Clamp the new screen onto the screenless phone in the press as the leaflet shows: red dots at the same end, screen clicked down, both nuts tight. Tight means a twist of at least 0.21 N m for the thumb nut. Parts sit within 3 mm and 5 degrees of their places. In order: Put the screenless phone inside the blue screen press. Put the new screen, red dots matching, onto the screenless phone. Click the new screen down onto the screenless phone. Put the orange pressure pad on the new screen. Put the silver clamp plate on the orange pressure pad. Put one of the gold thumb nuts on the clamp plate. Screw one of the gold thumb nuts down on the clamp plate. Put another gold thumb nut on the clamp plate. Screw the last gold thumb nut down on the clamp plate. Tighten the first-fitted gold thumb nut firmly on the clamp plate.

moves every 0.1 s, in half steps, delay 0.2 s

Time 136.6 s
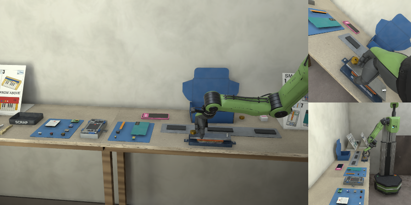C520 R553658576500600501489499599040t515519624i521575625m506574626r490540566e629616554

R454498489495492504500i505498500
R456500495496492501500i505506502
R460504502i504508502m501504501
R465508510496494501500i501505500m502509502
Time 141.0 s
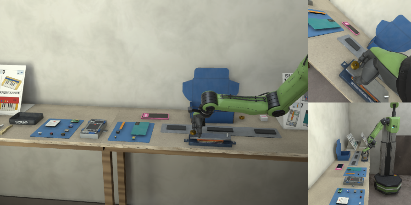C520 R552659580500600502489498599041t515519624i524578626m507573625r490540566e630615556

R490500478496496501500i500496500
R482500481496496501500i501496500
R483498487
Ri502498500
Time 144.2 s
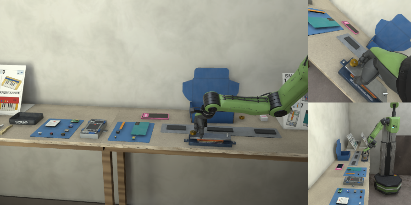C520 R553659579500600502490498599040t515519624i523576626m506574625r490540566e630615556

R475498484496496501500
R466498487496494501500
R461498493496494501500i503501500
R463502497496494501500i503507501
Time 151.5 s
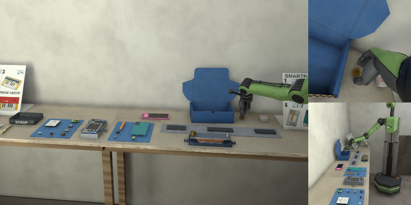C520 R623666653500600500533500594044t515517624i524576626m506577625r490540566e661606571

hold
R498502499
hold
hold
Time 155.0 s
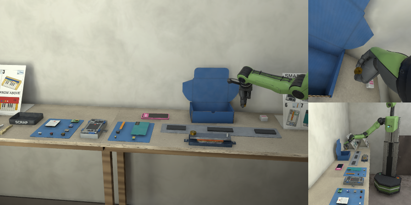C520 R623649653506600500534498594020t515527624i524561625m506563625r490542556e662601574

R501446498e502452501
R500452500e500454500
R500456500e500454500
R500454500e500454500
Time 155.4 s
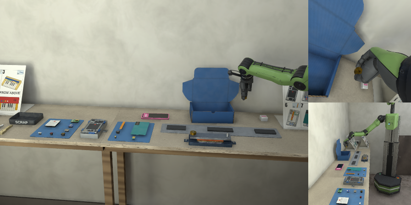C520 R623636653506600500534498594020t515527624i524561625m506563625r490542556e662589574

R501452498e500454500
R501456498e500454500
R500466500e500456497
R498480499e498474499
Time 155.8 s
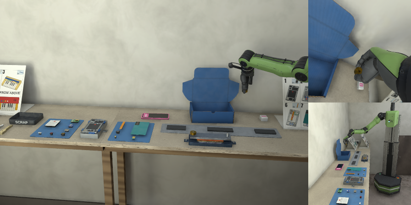C520 R623628653506600500534498594020t515527624i524561625m506563625r490542556e662582574

hold
hold
hold
hold
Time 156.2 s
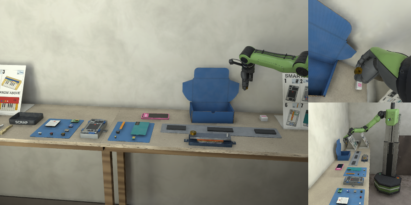C520 R623625652506600500534498594020t515527624i524561625m506563625r490542556e662576574

R500498500
B500500504
B501500515
Ri499489497r500501500 B503500530
R496498499 B505500545
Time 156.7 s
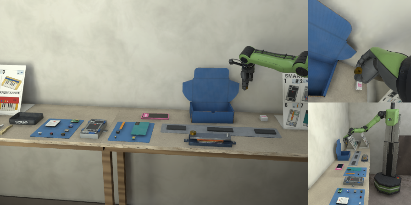C520 R622625652506600500534498594020t515527624i524561625m506563625r490542556e660576574

B506500558
R494500497 B506500567
B507500574
R500498497 B507501576
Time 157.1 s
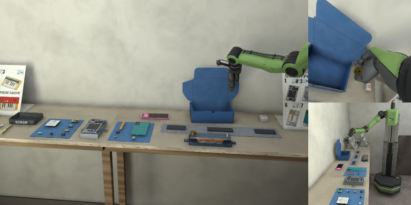C520 R594625645505600500520499598020t515527624i525560626m506563625r490543556e641576572

B507501576
B507500572
B507500564
B506500554
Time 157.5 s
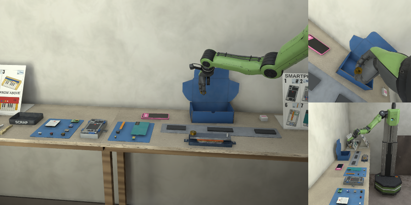C520 R558625629505600501501499600020t515527624i525560626m506563625r490543556e621576568

B504500542
R503498501 B502500528
B501500513
R503498503
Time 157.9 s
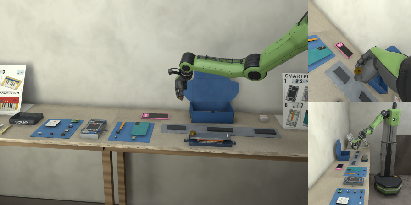C520 R528625609505600502484498599020t515527624i525560626m506563625r490543556e601576559

hold
hold
hold
R499500498
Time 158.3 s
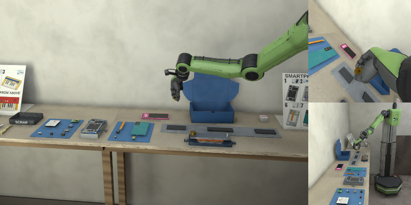C520 R527624608505600503483498598020t515527624i525560626m506563625r490543556e600576559

hold
hold
R523510487506492498500
R546522474513484495500
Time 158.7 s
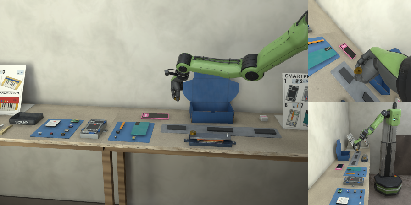C520 R527625608505600503483498598020t515527624i525560626m506563625r490543556e600576559

R567530467516476496500
R570530465516470498500
R568532464515464501500
R561530464511462502500
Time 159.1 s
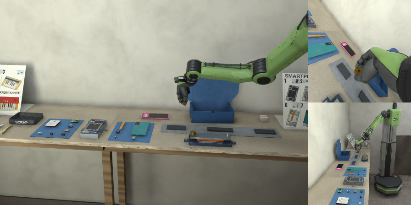C520 R539630602506599514467488594020t515527624i525560626m506563625r490543556e618582563

R560530465509462501500
R558530468504462500500
R560532467502462499500
R564532466497462499500
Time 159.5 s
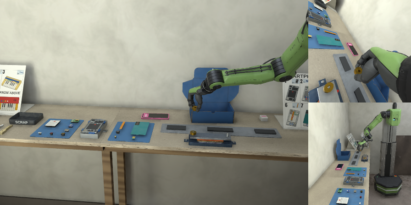C520 R551636596500597522443481580020t515527624i525560626m506563625r490543556e639578570

R568534464495462498500t503522493
R572536463492464495500
R577540461486466492500
R583540459481468490500
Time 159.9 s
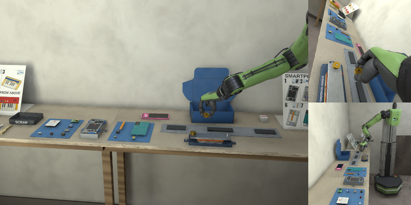C520 R565642589496598519423485562020t516527624i525560626m506563625r490543556e652566577

R588542457477472489500
R585538460475478490500
R557524475483488494500
R524508491
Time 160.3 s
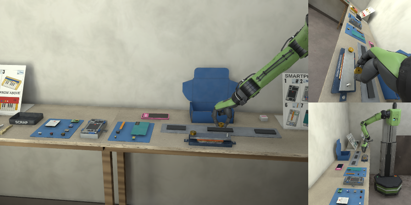C520 R582651580500600503411499546020t516527624i525561626m506563625r490543556e658555581

hold
hold
hold
hold
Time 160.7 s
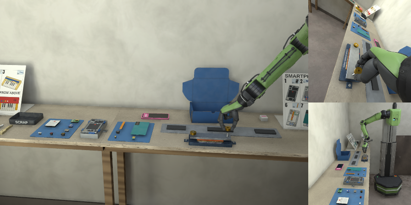C520 R585652579502600500411501545020t516527624i525561626m506563625r490543556e659554582

R502498499500500500500
hold
R500500500
hold
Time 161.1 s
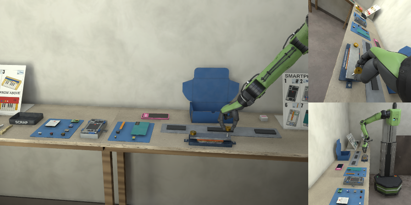C520 R585652579502600500411502545020t516527624i525561626m506563625r490543556e659553582

hold
R500498500
R500502500i497489496
R500512500501500502500
R500516500
R500514500
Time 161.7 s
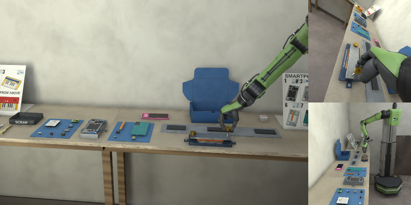C520 R585652579502600500411501545020t516527624i524561626m506563625r490543556e659553582

R500508500501498502500
hold
hold
hold
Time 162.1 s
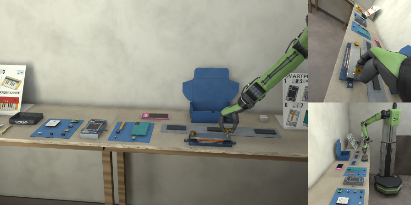C520 R585655579501600500410500544020t516527624i524561626m506563625r490543556e661558579

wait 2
R500500500498502501500
R497500499
R498502501t501522493
R500506500
R500506500500500500500
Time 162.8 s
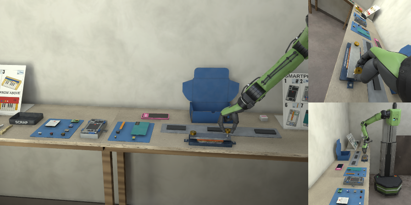C520 R585655579500600500411500545020t516527624i524561626m506563625r490543556e662558579

R499506498
R499504498500500500500
hold
R500500500
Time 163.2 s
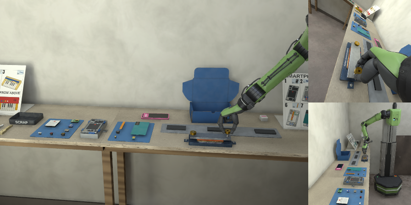C520 R585657579500600500411500545020t515527624i524561626m506563625r490543556e662560578

hold
hold
R500504500
R500508500
R500510500501500502500
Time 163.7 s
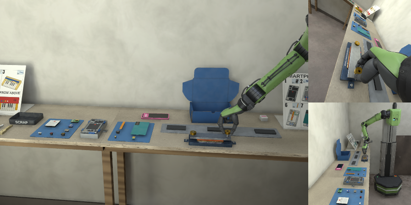C520 R585657579500600500411500545020t515527624i524561626m506563625r490543556e662560578

R500508500
R500506500
hold
hold
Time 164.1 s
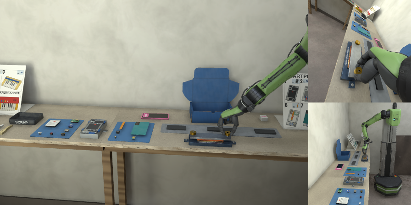C520 R585659579499600500411499545020t515527624i524561626m506563625r490543556e663563576

R498500501499526498500
R499500503499552498500
R499500503499566498500
R501500502499566498500
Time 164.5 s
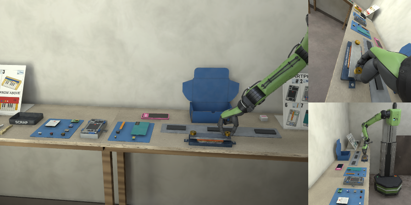C520 R585659579499600500417500555020t515527624i524560626m506563625r490543556e664566574

R501500502500566500500
R501500502500566500500
R501500502500566500500
R501500502502566499500
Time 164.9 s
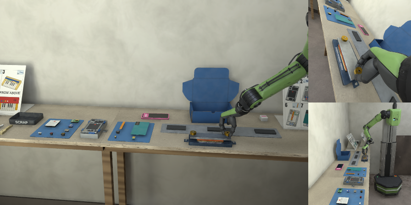C520 R585659579500600499446501584020t515527624i524560626m506563625r490543556e663574569

R501500502502566499500
R501500502502566499500
R500498500504566499500
R502498499504560499500
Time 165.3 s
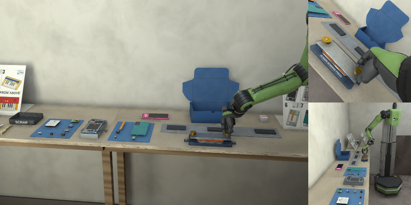C520 R585659579499600500491500600020t515527624i524560626m506563625r490543556e657584561

R502500499504538499500
hold
hold
Rt503516496i498492498m500492497
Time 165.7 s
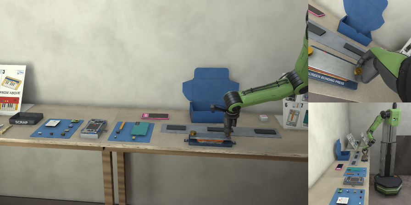C520 R585659579500600502531498595020t514527624i524560626m506564625r490543556e649590555

Rt501506499i499497499m500497499
Rt500499500i500501500m500501500
Rt499498500i500502500m500502500
R500500500t500497500i500503500m500503500
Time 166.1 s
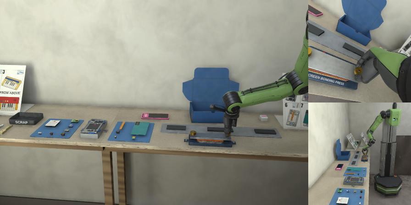C520 R585659579500600503531498595021t515526624i524561626m506564626r490543556e649590555

Rt500496500i500504500m500504500
Rt500491500i500512499m500509500r500498504
Rt500494500m500507500r500499505
Rt501498500i500507500r500499505
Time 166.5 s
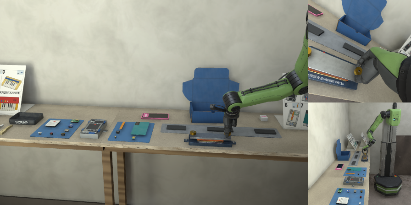C520 R585659579500600502531497595029t514522624i524565626m506568626r490543556e649590555

Rr500499506
R499498498
R498498488498500501500t500501500r500499504
R496498478496500501500
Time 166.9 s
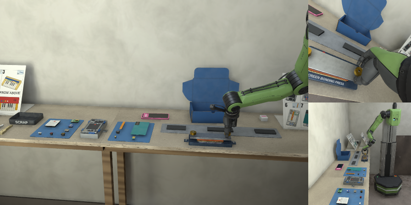C520 R585659579500600502531497595040t515519624i524574626m506574626r490541563e649590555

R507498478
R518498485
R524500485i499498499m500498499
R523500483
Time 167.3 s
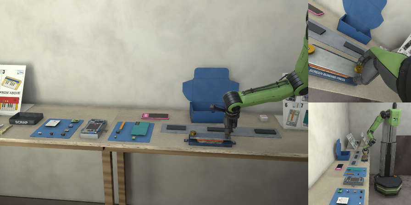C520 R585658576500600501531499595041t515519624i525575626m506576626r490541566e649591555

R517500477498502501500i498494499
R507500474496502500500
R495500474496502500500i499493499
R482500479496502501500i499492499m500501500
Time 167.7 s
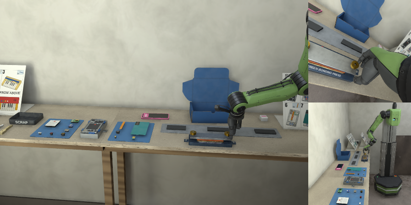C520 R589658573499600500531500595042t515519624i524578626m506574625r490541566e653590554

R474500488496500501500i500492499
R466498495i501492499
R460498502i501494499
R456500508i503496499
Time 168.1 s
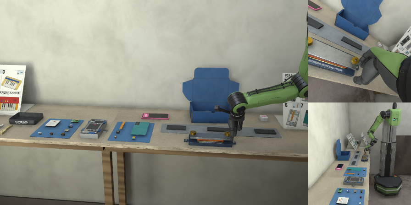C520 R588658569500600498533502594040t515519624i521575625m506574625r490541566e652592552

R458502513i503503501
R465504515499498503500i503507502
R467506521i503507502
R475508524500496500500i501505501m502510504
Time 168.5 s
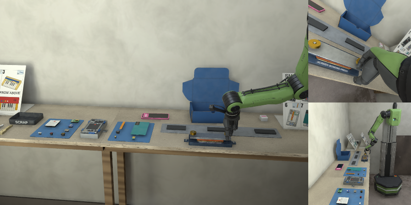C520 R583658569500600497534503594033t515519624i522566623m504569623r490541566e647594551

R486508525502496499500m502513504
R496508525m502514505
R511508524504498499500m502514504
R520506520m501512503
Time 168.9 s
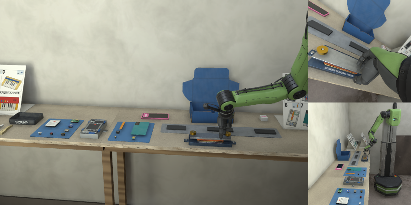C520 R577658573499600498532503595037t515520624i524573625m507569624r490541566e642593552

R525502510504498500500m500505501
R523498500m499496499
R526500495m498493498
R525500493m499493498
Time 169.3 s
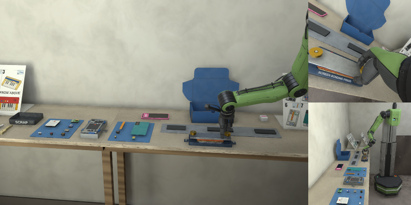C520 R580659577500600500531500595043t515519624i524574625m508582627r490541566e645592553

R524500491m499495499
R526500490m499495499
R527500486i499498500m499496499
R523500481m500499499
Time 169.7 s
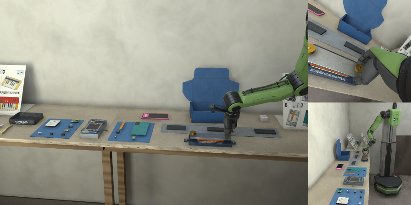C520 R585659576499600501531500595042t515519624i525576626m507576626r490541566e650591554

R512500476497502499500i498495499
R503500473496502500500i498494499m500501500
R491500476496502500500i499493499
R480500482496502501500
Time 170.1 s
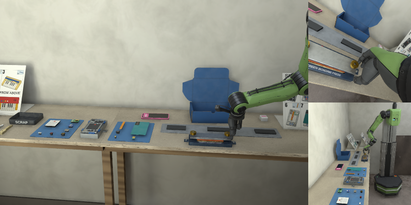C520 R590659572500600499531501595041t515519624i523576626m506573625r490541566e653591553

R473498491496502501500i501494499
R465498498
R461498504
R454498509i504495500
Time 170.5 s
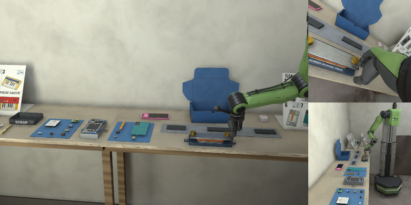C520 R588659569500600497533502594040t515519624i521574625m506574625r490541566e652592552

R447498511i506495500
R442498515
R436498522498490507500i509498500
R455504529501492502500i506506501
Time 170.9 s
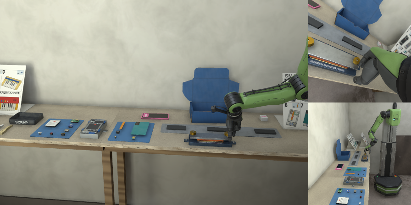C520 R587659569502600497536502593038t515519624i517572625m505574625r490541566e648594550

R482508532i501505501m502509503
R500506528503496501500i499504501m502510504
R516504522504498500500i498503501m502511504
R523504517504498500500m501509503
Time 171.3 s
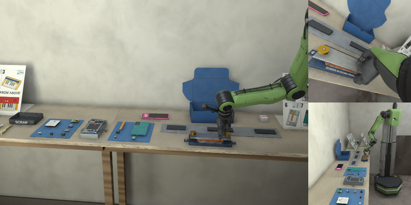C520 R576658574499600497532503595036t515520624i526572625m506569623r490541566e642593552

R527504509504498499500i499501500
R528502500m499502500
R526500495m499497499
R524500491m499495498
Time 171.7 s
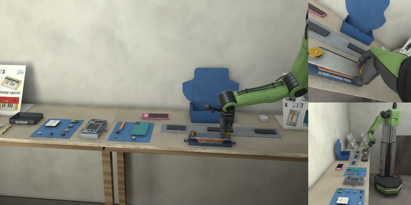C520 R581659577500600500531500595042t515519624i524574626m507579627r490541566e646592554

R524500489
R524500489m499496499
R523500487i499496499m500498500
R521500482i499494499
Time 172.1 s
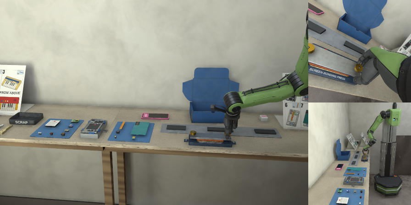C520 R586659576499600500531500595042t515519624i525578626m506575625r490541566e651591554

R512498476498502501500
R503498473496502500500i499493499
R489500476496502500500i499492499
R477500483
